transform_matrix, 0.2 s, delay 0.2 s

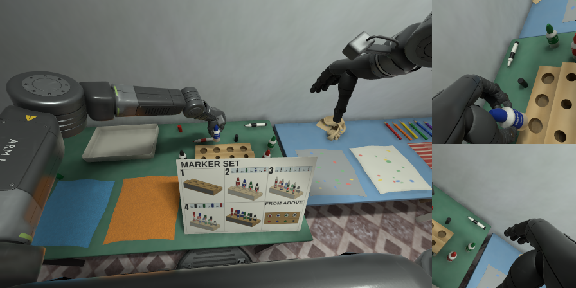R 395 -313 409, 0 0 -100, 100 0 0, 96, tips 15 -12 123, 21 106 124, 4 106 125, -13 107 122, -28 104 102. L 539 -41 161, -3 1 -100, -73 69 3, 24, tips 15 -26 124, 24 -65 125, 5 -64 125, -10 -43 56, -22 -42 51. Base. Head -4 52. Camera 68 -8 680, 61 -4 -79, -7 -100 0
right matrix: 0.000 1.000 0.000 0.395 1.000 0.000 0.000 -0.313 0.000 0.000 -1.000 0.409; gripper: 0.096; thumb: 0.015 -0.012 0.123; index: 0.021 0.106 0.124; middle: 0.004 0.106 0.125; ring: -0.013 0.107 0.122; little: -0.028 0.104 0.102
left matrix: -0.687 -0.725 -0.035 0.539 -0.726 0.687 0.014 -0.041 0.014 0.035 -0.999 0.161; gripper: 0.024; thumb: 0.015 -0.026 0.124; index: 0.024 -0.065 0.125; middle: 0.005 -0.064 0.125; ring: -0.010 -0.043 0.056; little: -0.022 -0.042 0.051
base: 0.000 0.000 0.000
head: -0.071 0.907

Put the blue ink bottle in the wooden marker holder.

right matrix: 0.000 1.000 0.000 0.395 1.000 0.000 0.001 -0.314 0.001 0.000 -1.000 0.409
left matrix: -0.704 -0.708 -0.047 0.539 -0.710 0.704 0.022 -0.044 0.018 0.048 -0.999 0.118; gripper: 0.009; thumb: 0.017 -0.042 0.120; index: 0.023 -0.057 0.122; middle: 0.006 -0.055 0.121; ring: -0.010 -0.043 0.055
